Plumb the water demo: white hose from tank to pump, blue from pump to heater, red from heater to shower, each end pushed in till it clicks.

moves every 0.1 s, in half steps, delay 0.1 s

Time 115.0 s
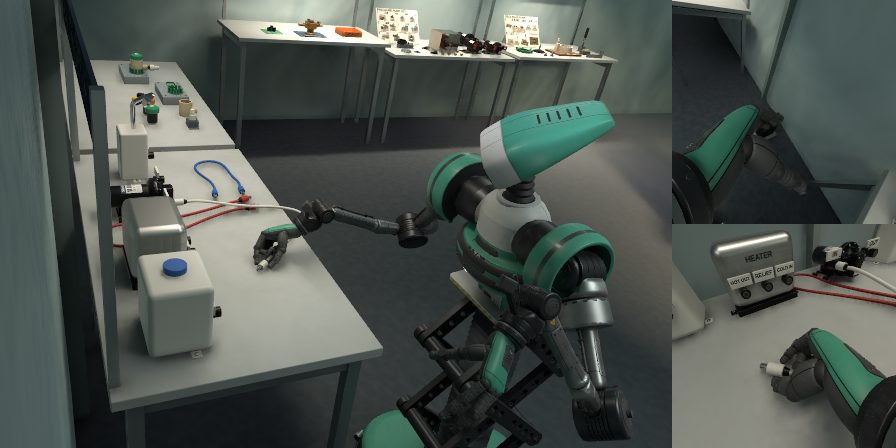C528 R480728603477573436406500533011t516528624i516565626m506543574r490540566l478539560e589717659 L570675441422562510492474596096t515512623i521394624m504394625r487393622l472396602e661703463

Rt499504500i500494500
Ri500494500
Rt499500500i500497499
Rt500510497i502488496m500500498r500500499l501500499
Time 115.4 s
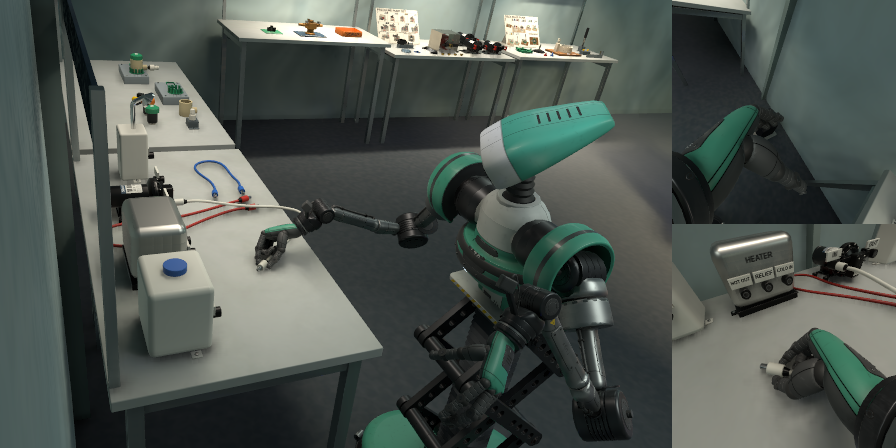C528 R480727603477573436406500533008t516530625i516562626m506543574r490540566l478539560e589717659 L570675441422562510492474596096t515512623i521394624m504394625r487393622l472396602e661703463

Rt501520493i503478491m500500497r500500497l501500497
Rt502527489i505473488m500500497
Ri505474488m500500497r500500497l501500497
Rt502527490i505473488m500500497r500500497l501500498
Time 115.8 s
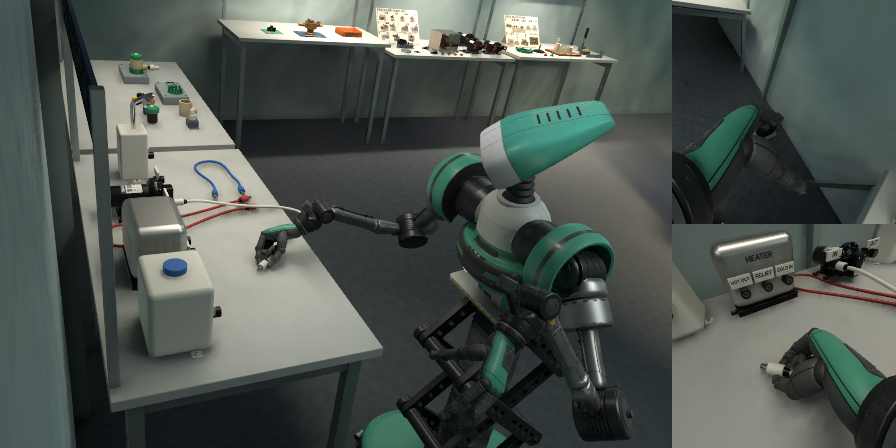C528 R480728603477573436406500533006t516531624i515560625m506544571r490540563l479539557e589717659 L570675441422562510492474596096t515512623i521394624m504394625r487393622l472396602e661703463

Rm500500497l500500498
Rm500500497r500500497l500500498
hold
R500498500m500500497r500501497l500501498
R500490500
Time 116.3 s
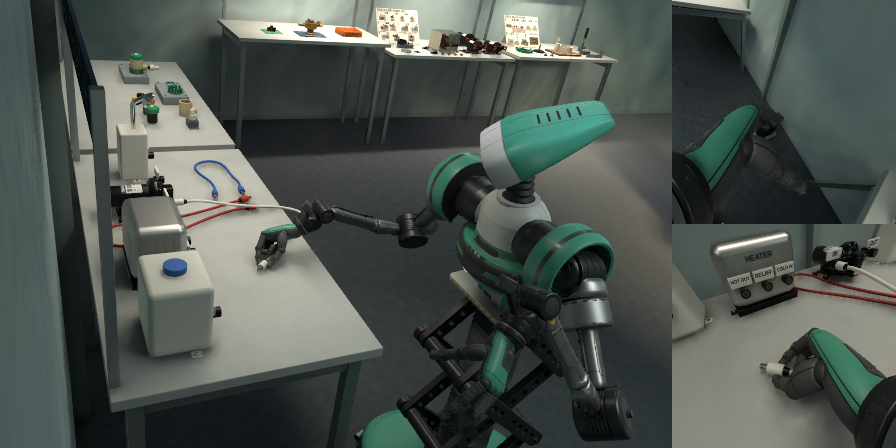C528 R480728603477573436406500533006t517532624i516561625m506544567r490540560l479539554e589717659 L570675441422562510492474596096t515512623i521394624m504394625r487393622l472396602e661703463

R500476500t501523491i504475489m500500497l500501498e492492509
R500462500t501515495i502483494m500500497r500501498
R500454500t500511497i502487496m500501498l500501499
R500450500r499501499l500501499
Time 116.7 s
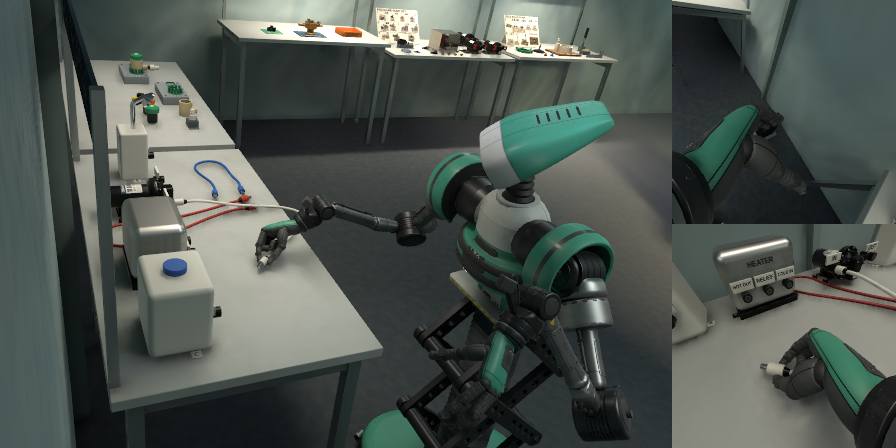C528 R480722603478573436406500533007t516531624i515561625m506544563r490541557l478541552e587716660 L570675441422562510492474596096t515512623i521394624m504394625r487393622l472396602e661703463

R500458500m500501499r499502499l500501499
R500470500
R500480500t502513496
hold
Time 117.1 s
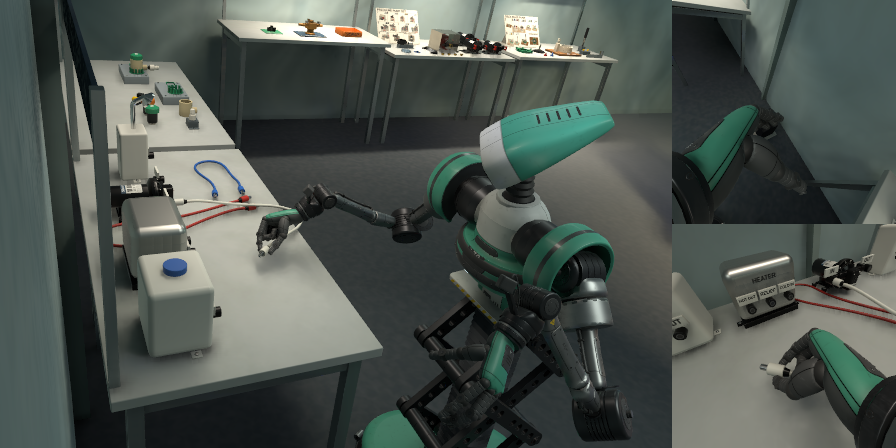C528 R480715603478573436406500533008t515530624i515561625m507545562r490543556l478542551e584714661 L570675441422562510492474596096t515512623i521394624m504394625r487393622l472396602e661703463

hold
hold
R501480484498506499500t502517495i503484494
R502462465494512498500i503483494
